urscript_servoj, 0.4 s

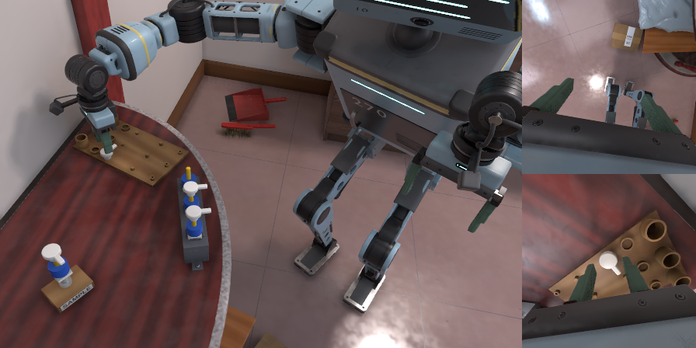R joints 107 70 -75 74 84 -83 16, 538 -568 62, -1 0 -100, -23 -97 1, 44. L joints 151 53 -83 131 116 -99 81, 380 206 297, 0 0 -100, 0 -100 0, 110. Torso joints 210. Base. Camera 961 229 805, -59 -40 -70, -63 77 9
servoj([1.8659, 1.2196, -1.3032, 1.2868, 1.4697, -1.4564, 0.2843]) # right
rq_move(153) # right
servoj([2.6293, 0.9225, -1.4500, 2.2868, 2.0308, -1.7307, 1.4162]) # left
rq_move(0) # left
set_torso([0.210])
set_base([0.000, 0.000, 0.0000])

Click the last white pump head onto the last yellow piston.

servoj([1.8292, 1.2078, -1.3072, 1.2755, 1.4639, -1.4147, 0.2866]) # right
set_base([0.000, 0.000, -0.0001])
